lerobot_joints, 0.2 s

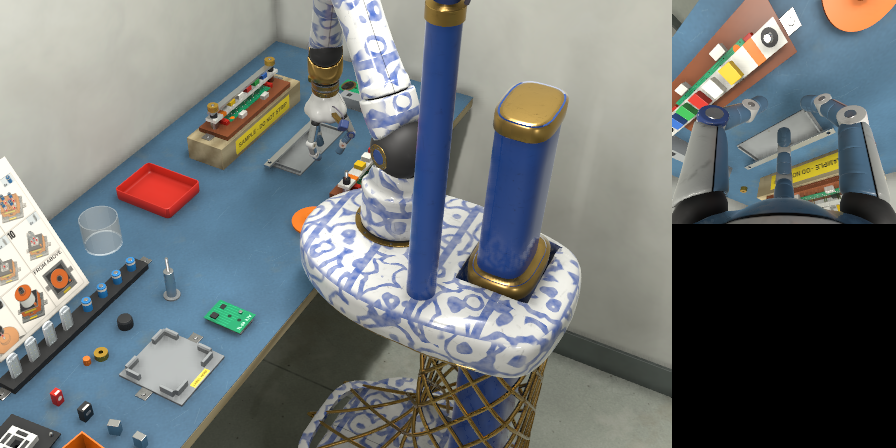R joints 26 29 -15 125 16 27 -78, 350 -235 93, 0 -1 -100, 91 42 0, 43, tips 0 -30 147, 26 15 147, -25 15 147. Torso joints 579. Base. Camera -479 1219 1275, 37 -67 -64, -87 -48 0
{"j1.pos": 25.8, "j2.pos": 29.4, "j3.pos": -15.2, "j4.pos": 124.7, "j5.pos": 15.9, "j6.pos": 27.3, "j7.pos": -77.8, "grip.pos": 31, "thumb_x.pos": 0.0, "thumb_y.pos": -29.6, "thumb_z.pos": 146.9, "index_x.pos": 26.3, "index_y.pos": 14.7, "index_z.pos": 147.1, "middle_x.pos": -25.4, "middle_y.pos": 14.8, "middle_z.pos": 146.9, "t1.pos": 578.7, "forward.pos": 0.0, "left.pos": 0.0, "turn_left.pos": 0.0}

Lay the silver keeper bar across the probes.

{"j1.pos": 28.8, "j2.pos": 34.9, "j3.pos": -12.1, "j4.pos": 115.4, "j5.pos": 13.7, "j6.pos": 30.6, "j7.pos": -84.3, "grip.pos": 31, "thumb_x.pos": 0.0, "thumb_y.pos": -29.6, "thumb_z.pos": 147.1, "index_x.pos": 25.8, "index_y.pos": 14.7, "index_z.pos": 147.0, "middle_x.pos": -25.4, "middle_y.pos": 14.7, "middle_z.pos": 146.9, "t1.pos": 578.7, "forward.pos": -0.2, "left.pos": 0.1, "turn_left.pos": 0.0}
